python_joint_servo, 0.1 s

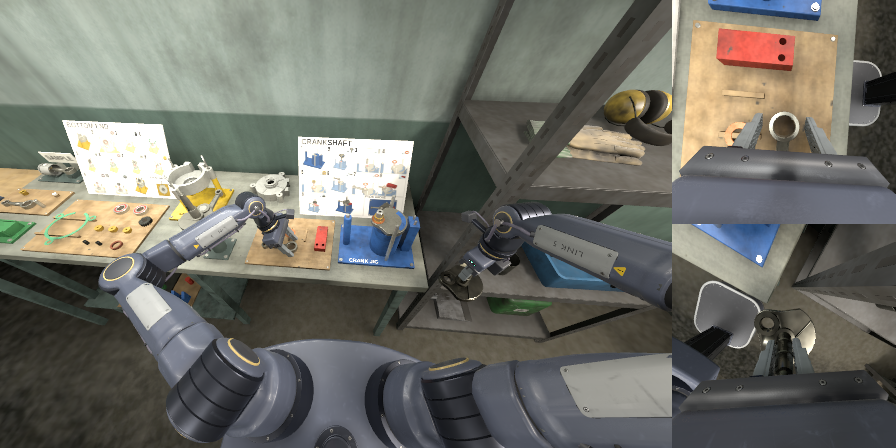R joints 71 13 62 117 143 -59 -22, 352 -333 443, 0 0 -100, 54 -84 1, 23. L joints 56 77 80 97 105 -77 -53, 483 194 322, -1 -41 -91, -100 2 0, 60. Torso joints 555. Base. Head 4 51. Camera 49 5 998, 63 4 -78, 7 -100 0
right.servo_j([1.238, 0.224, 1.090, 2.043, 2.489, -1.028, -0.385])
right.gripper.move(0.023)
left.servo_j([0.985, 1.347, 1.402, 1.697, 1.834, -1.339, -0.927])
left.gripper.move(0.060)
torso.move(0.555)
base.move(0.000, 0.000, 0.000)
head.move(0.070, 0.889)

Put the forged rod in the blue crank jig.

right.servo_j([1.239, 0.216, 1.094, 2.039, 2.497, -1.035, -0.389])
right.gripper.move(0.000)
left.servo_j([0.986, 1.346, 1.402, 1.695, 1.835, -1.340, -0.929])
left.gripper.move(0.029)
